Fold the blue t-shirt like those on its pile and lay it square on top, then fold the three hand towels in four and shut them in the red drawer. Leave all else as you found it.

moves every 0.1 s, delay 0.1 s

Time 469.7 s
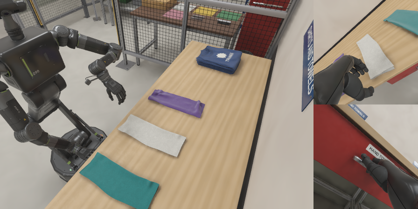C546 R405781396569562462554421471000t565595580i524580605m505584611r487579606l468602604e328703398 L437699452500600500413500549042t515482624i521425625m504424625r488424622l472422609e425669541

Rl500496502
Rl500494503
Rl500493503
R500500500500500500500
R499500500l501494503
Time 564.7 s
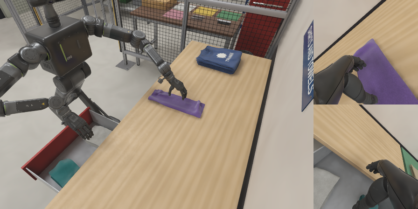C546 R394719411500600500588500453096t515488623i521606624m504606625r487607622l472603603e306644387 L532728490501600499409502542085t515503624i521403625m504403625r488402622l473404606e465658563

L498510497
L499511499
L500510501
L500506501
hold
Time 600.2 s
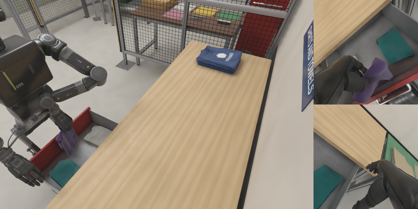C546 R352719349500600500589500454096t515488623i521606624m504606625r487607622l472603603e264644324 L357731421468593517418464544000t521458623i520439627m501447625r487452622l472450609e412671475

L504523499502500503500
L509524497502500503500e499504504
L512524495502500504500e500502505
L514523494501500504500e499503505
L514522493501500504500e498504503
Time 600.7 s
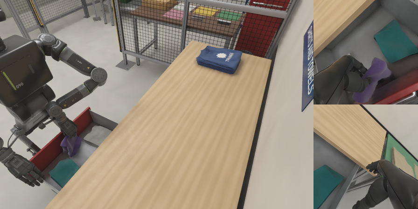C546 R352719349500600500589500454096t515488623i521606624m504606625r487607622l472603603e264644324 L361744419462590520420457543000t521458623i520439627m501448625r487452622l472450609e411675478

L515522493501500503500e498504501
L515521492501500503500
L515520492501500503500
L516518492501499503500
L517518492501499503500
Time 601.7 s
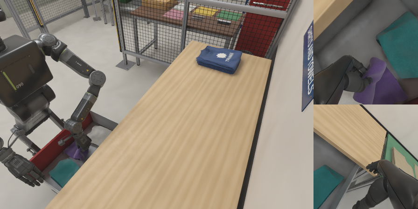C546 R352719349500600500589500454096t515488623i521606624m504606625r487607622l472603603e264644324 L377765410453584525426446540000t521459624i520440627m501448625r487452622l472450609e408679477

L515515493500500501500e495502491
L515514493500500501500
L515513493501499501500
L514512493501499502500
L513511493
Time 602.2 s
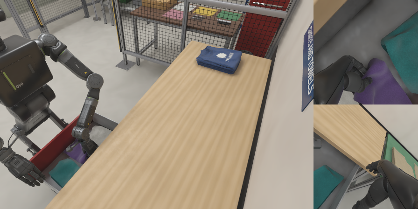C546 R352719349500600500589500454096t515488623i521606624m504606625r487607622l472603603e264644324 L385773406450583527427444539000t521459624i520440627m501448625r487452622l472450609e405681473

L512510495500500501500
L507506497
hold
hold
hold
hold
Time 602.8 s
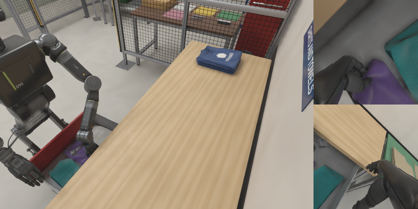C546 R352719349500600500589500454096t515488623i521606624m504606625r487607622l472603603e264644324 L389776404449582527428442539000t521459624i520440627m501448625r487452622l472450609e402683469

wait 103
L500499501499500499500t501462477i499528487m504511494r500499500l500499500
L500498501499500498500t497482493i500510497m503496500r498484504l496487503
L500498501499500497500t494524504i501477502m499467504r498460504l496464501
L500498501499500497500t493549500i500458498m500450500r500449500l499453494
L500498501498500497500t495554498i500456496m501455498r502458496l503463491
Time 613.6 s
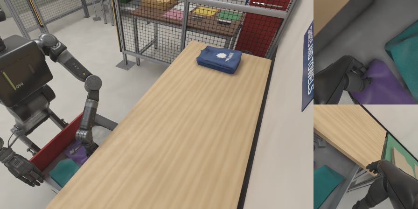C546 R352719349500600500589500454096t515488623i521606624m504606625r487607622l472603603e264644324 L389776404451583526426445539008t520460624i521436628m504439627r485436626l468435613e403682470

L501500502498500497500t498538495i500457491m502463496r503469494l503483494
L501505504499500497500t500514496i500465488m502469494r503476493l503493496
L501507504499500497500t500503499i501470487m501474494r503482494l501493496
L501507504500500498500i501477488m501479495r502488495
L500506505500500499500t500499501i501488494m500484497r500498499
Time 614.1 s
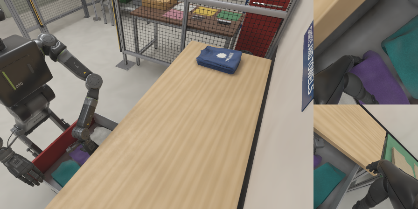C546 R351719349500600500589500454096t515488623i521606624m504606625r487607622l472603603e264644324 L389773403459589521422454542096t515514622i521388621m505393623r489387619l472399604e404681472

L499505505500500499500i500500501m499486498r498508503
L499504504499500499500i500505503m499488499r498510504
L500504503499500499500i500513507m498490500r499508503e500499500
L500503503499500499500i500514507m498493500
L500502503500500498500m498494501
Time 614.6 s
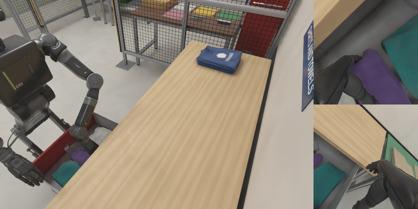C546 R351719349500600500589500454096t515488623i521606624m504606625r487607622l472603603e264644324 L389773403465592518419460543096t515512623i521383619m505387623r488391621l472395602e405681473

L500502503499500498500i500507503m498496500
L500501502499500498500i500506502m498498501
L500501502499500498500i500505502m498500500
L500500502499500498500m498501500
L500499501498500497500i500503501m499502500
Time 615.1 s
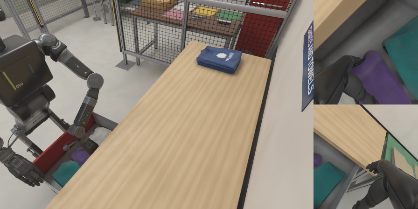C546 R352719349500600500589500454096t515488623i521606624m504606625r487607622l472603603e264644324 L389773404471594516417467545096t515512623i521394624m504386625r488393621l472395602e405681474

L500499501498500497500m500503500
L499499501498500497500m500504501
L499498501498500497500i500498499m501505500
L499498501498500497500i500497499
L500499501499500497500
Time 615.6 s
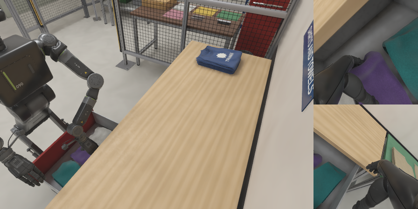C546 R352719349500600500589500454096t515488623i521606624m504606625r487607622l472603603e264644324 L389773404476596512415473546096t515512623i521397625m503391625r488393621l472395602e405682475

L500499501499500497500
L500499501498500497500
L500499501
L500499501499500499500
hold
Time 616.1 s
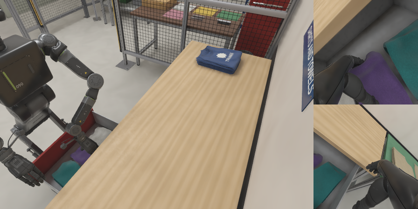C546 R352719349500600500589500454096t515488623i521606624m504606625r487607622l472603603e264644324 L389773404481598510414479546096t515512623i521394624m504393625r488393621l472395602e405683476

hold
hold
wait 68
L503499499499499497500
L506499497497499494500
L507500496496500493500
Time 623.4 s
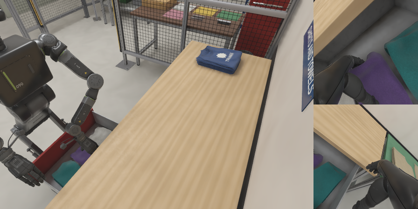C546 R352719349500600500589500454096t515488623i521606624m504606625r487607622l472603603e264644324 L390772403485598509413482546096t515512623i521394624m504393625r488393621l472395602e404683475

L508499496496500492500e498500496
L510498496495500491500
L511498495495500491500
L509498496496500492500
L506496498496500492500
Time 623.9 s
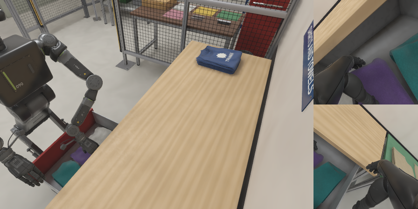C546 R352719349500600500589500454096t515488623i521606624m504606625r487607622l472603603e264644324 L396772400500600501412499547096t515512623i521394624m504393625r488393621l472395602e403684474

L502493500497500495500
L500491501498500497500
L500489500
L500488501
L499487501500500499500e506493499
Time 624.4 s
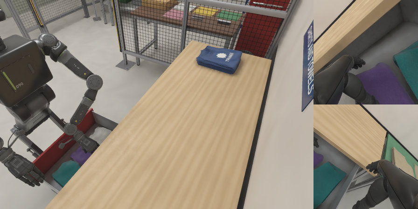C546 R352719349500600500589500454096t515488623i521606624m504606625r487607622l472603603e264644324 L397768400507600497412508547096t515512623i521394624m504393625r488393621l472395602e403684475

L499487501
L499492501
hold
hold
hold
L500499501
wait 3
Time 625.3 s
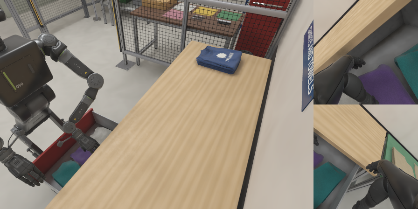C546 R352719349500600500589500454096t515488623i521606624m504606625r487607622l472603603e264644324 L396764400508600497412508547096t515512623i521394624m504393625r488393621l472395602e405682475

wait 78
L493493504
L486487508500500501500
L484483510500500502500
L485481510501500502500
L486478510501501502500e507491502
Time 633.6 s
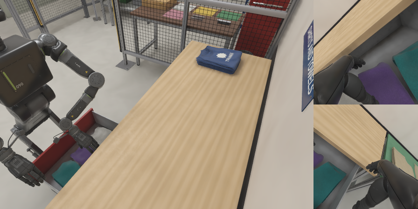C546 R352719349500600500589500454096t515488623i521606624m504606625r487607622l472603603e264644324 L391758403506600497412507547096t515512623i521394624m504393625r488393621l472395602e406681477

L488475509501501503500e509489502
L490471511501500503500e509489504
L493469512502500502500e509489506
L497469512501500502500e510487506
L500470511501500502500e511486507
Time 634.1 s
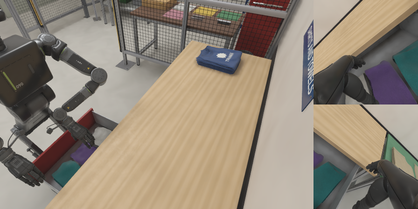C546 R352719349500600500589500454096t515488623i521606624m504606625r487607622l472603603e264644324 L385744408502600499412503547096t515512623i521394624m504393625r488393621l472395602e411676480

L504471512e510485509
L506473513e510485511
L508474515e510485513
L509475517e510485516
L510477518e510485518
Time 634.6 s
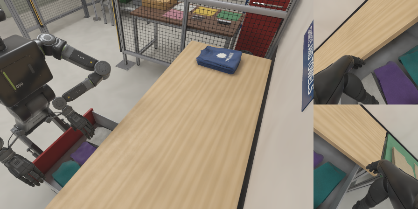C546 R352719349500600500589500454096t515488623i521606624m504606625r487607622l472603603e264644324 L388729415501600499412501547096t515512623i521394624m504393625r488393621l472395602e417668485

L510479518e509486519
L509481519e507486519
L509483517
L505490511
hold
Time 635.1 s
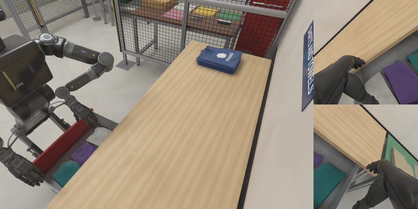C546 R352719349500600500589500454096t515488623i521606624m504606625r487607622l472603603e264644324 L393719424501600499412501547096t515512623i521394624m504393625r488393621l472395602e421660496

hold
hold
hold
hold
L502500501
hold
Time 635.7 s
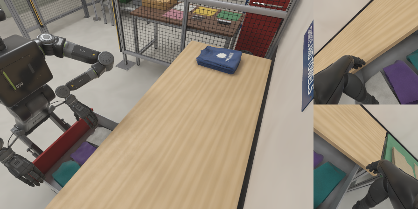C546 R352719349500600500589500454096t515488623i521606624m504606625r487607622l472603603e264644324 L393719425501600500412501547096t515512623i521394624m504393625r488393621l472395602e421660497

hold
hold
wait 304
L499499500500504501500
L498500498500509501500
L498501497500511500500
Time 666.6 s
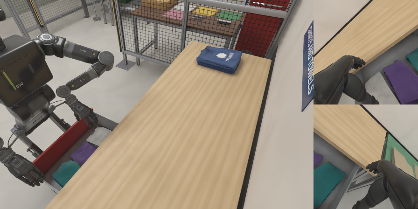C546 R352719349500600500589500454096t515488623i521606624m504606625r487607622l472603603e264644324 L393719424500600500414500551096t515512623i521394624m504393625r488393621l472395602e421659497

L497501497500512500500
L497502498500513500500
L496502498499513500500
L496503497499513501500e503492505
L495504497500514501500
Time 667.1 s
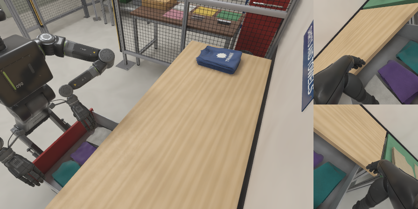C546 R352719349500600500589500454096t515488623i521606624m504606625r487607622l472603603e264644324 L391720422500600499428501569096t515512623i521394624m504393625r488393621l472395602e422657500

L495505497500515501500
L495506497500515500500
L494507497499515500500
L493508497499516501500
L493509497500516501500
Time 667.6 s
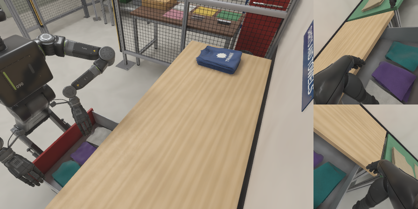C546 R352719349500600500589500454096t515488623i521606624m504606625r487607622l472603603e264644324 L387724420499600499450500587096t515512623i521394624m504393625r488393621l472395602e423654502

L493509497500515500500e502494498
L493510497499516501500
L493510497499516501500
L492511498500516501500
L492511498500516500500
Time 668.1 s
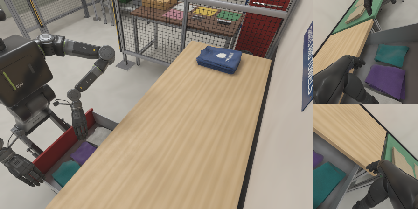C546 R352719349500600500589500454096t515488623i521606624m504606625r487607622l472603603e264644324 L383730418498600500477500597096t515512623i521394624m504393625r488393621l472395602e424652502

L492511497500516500500
L492512497500515501500
L492514497500515501500e501496487
L491517498500515501500e501496485
L491519499500515501500e499500483
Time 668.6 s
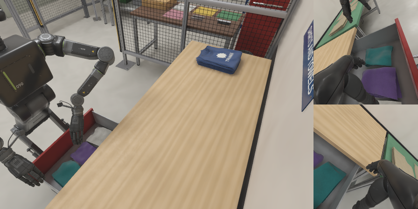C546 R352719349500600500589500454096t515488623i521606624m504606625r487607622l472603603e264644324 L379737416498600501507499600096t515512623i521394624m504393625r488393621l472395602e424651496

L491521499500514501500e498503483
L490523499500514501500e497505481
L490523499500513502500e496505480
L490524499500512501500e495506479
L491523499499512501500
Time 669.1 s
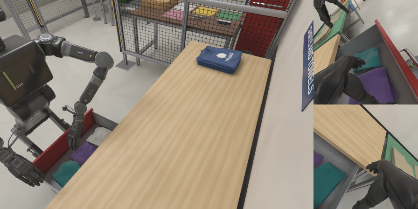C546 R352719349500600500589500454096t515488623i521606624m504606625r487607622l472603603e264644324 L373749415496600502532500595096t515512623i521394624m504393625r488393621l472395602e423652486

L491522500500511501500
L492520500500510501500
L494512500
L498503500500502500500
hold
